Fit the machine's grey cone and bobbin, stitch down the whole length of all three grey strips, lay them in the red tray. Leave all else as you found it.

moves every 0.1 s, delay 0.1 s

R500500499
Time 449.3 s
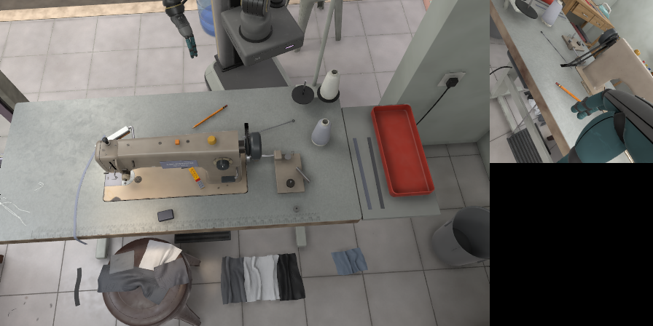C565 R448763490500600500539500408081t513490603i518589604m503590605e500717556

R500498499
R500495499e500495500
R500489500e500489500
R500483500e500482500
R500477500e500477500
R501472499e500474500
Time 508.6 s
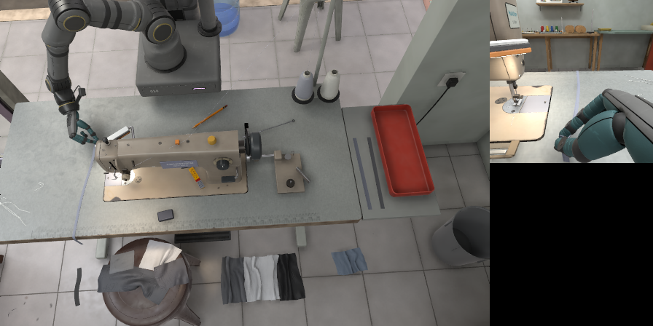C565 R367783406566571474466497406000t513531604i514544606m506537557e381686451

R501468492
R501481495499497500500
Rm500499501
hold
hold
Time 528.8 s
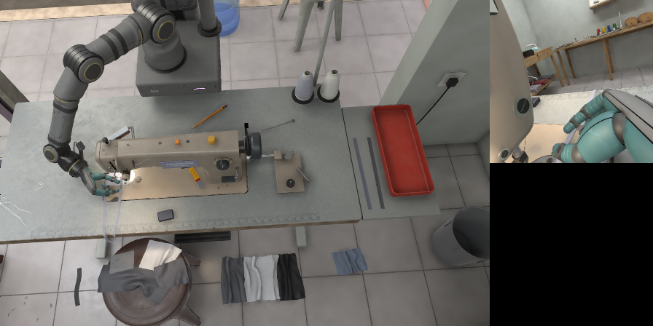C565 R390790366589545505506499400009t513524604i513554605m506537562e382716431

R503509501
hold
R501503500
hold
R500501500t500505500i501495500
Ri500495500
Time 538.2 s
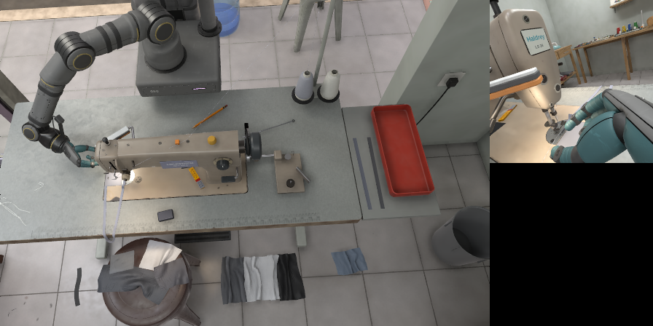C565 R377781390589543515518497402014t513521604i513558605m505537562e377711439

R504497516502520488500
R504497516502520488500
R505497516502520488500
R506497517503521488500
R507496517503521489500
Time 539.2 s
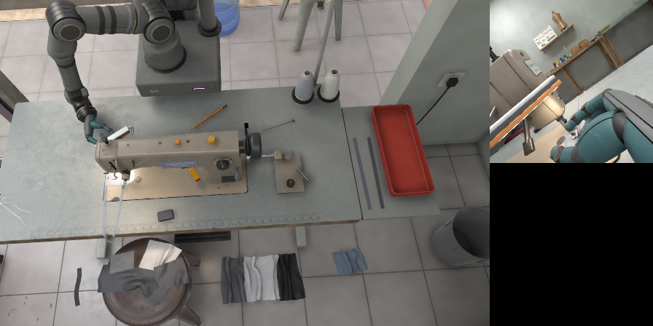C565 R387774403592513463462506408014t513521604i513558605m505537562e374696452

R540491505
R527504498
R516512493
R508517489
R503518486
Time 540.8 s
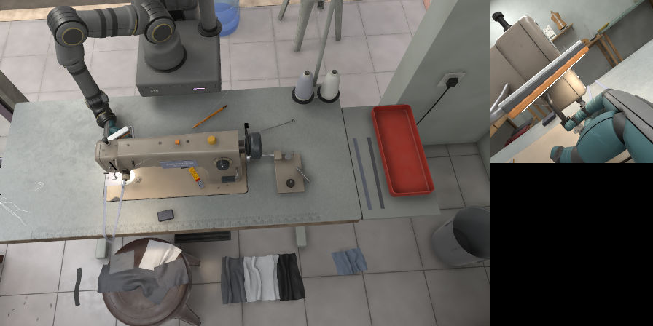C565 R398779399591512461460506408015t513521604i513559605m505537562e375698449

R452493514
R447487517
R450482517
R459482515
R471485511
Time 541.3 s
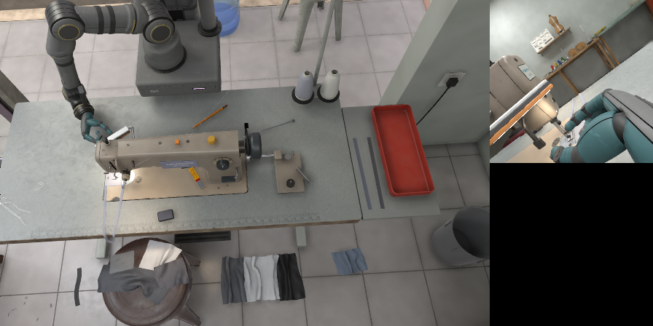C565 R379774405591512461461507408014t513521604i513558606m505537562e373697454

R484491506
R493496502
hold
hold
hold
hold
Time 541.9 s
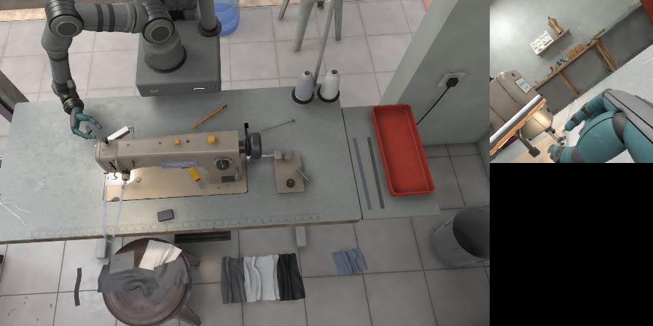C565 R373772408591512461460506408014t513521604i513558606m505537562e372696456

hold
R501500499
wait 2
B497501500
B490503500
B479506500
B466509500
B455512499
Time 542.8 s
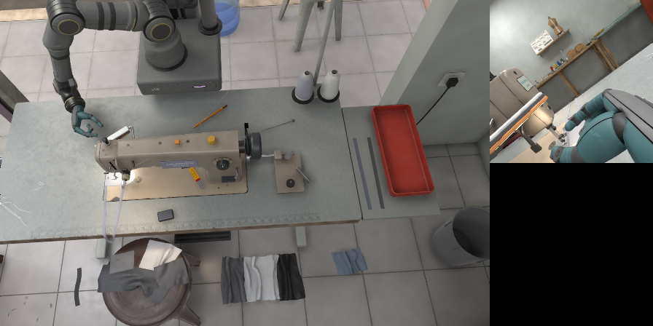C565 R374772411591512461460507408014t513521604i513558606m505537562e373696460

B446514499
B440516499
B434517499
B431518499
B430518499
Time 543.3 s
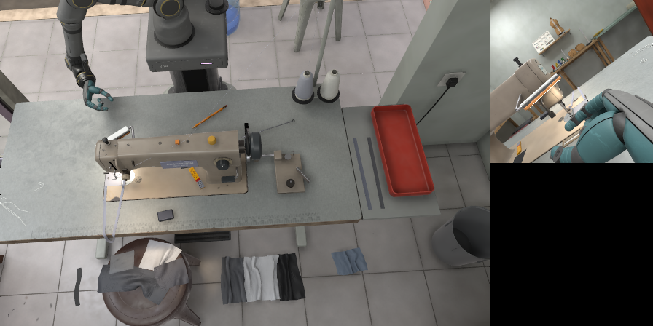C565 R380772438591512461460507409014t513521604i513558606m505537562e379696487

B432518499
B436517499
B442516499
B449514500
B458511500
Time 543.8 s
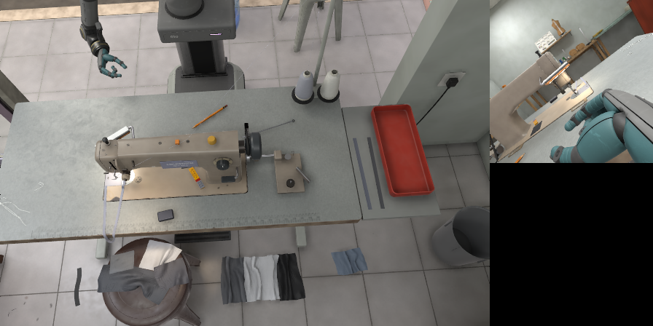C565 R387771472591512461460506409014t513521604i513558606m505537562e386696520

B469508500
B481505499
hold
hold
hold
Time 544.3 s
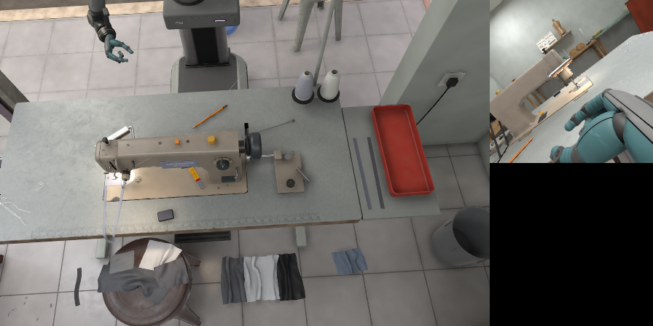C565 R390772487591512461460506409014t513521604i513558606m505537562e389696535

hold
hold
hold
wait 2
R504501500501499498500
R511505500502496495500e496504505
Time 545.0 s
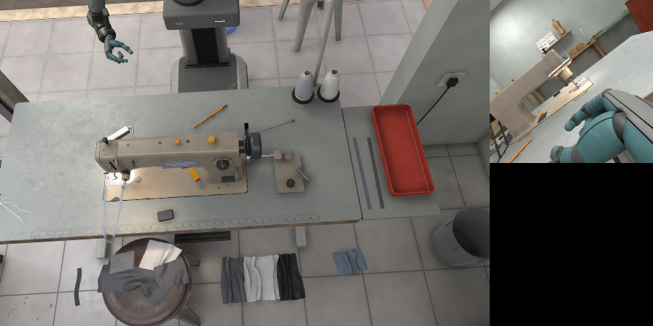C565 R390772486591512461460506409014t513521604i513558606m505537562e389696534

R521509501504493491500e492508510
R530511501505489487500e488512517
R538510502506486485500e486515522
R544507501506482484500e485518528
R545502499504481487500e485520533
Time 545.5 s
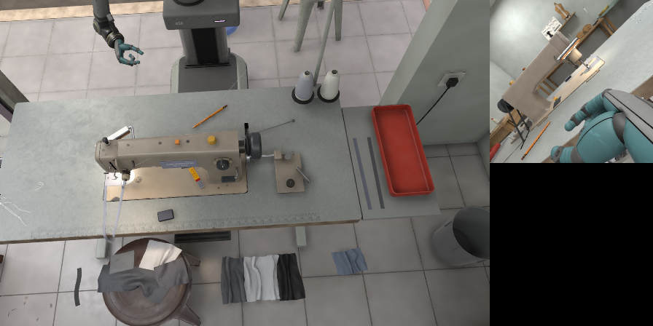C565 R401775487597499474474518405014t513521604i513558606m505537562e386700539

R541495496502480491500e486522538
R533489493499482497500e488523543
R521483490496485504500e491524548
R507479486493491511500e495523550
R492475483492497517500e499522550
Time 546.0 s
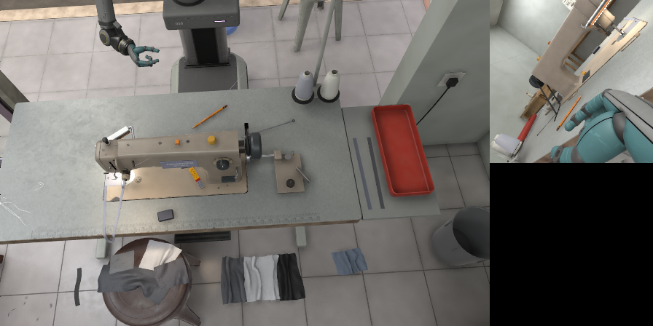C565 R416771486600491500502519402014t513521604i513558606m505537562e380709555

R478472481491504520500e503520548
R467470481491509521500e506518545
R461470484490513521500e508516540
R461471488491514519500e508514532
R465475492493513515500e508510526
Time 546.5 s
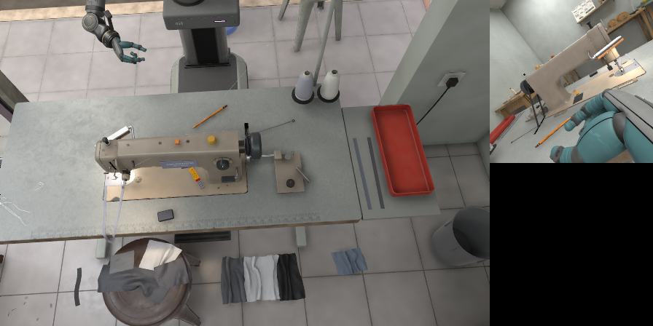C565 R403759478597523489488504401014t513521604i513558606m505537562e382719578

R475481495495509510500e506508518
R485489497498506505500
R495496499499502502500
R499500499
hold
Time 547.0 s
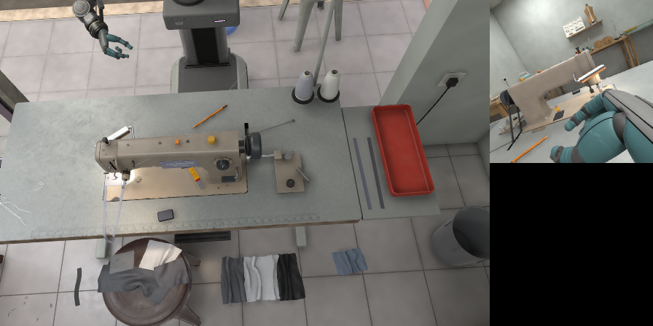C565 R396755477593531479479498402014t513521604i513558606m505537562e383721582

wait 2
R500503499e500503500
R500507499e500507500
R500513499e500513500
R501518500e501518500
R501524500e500525500
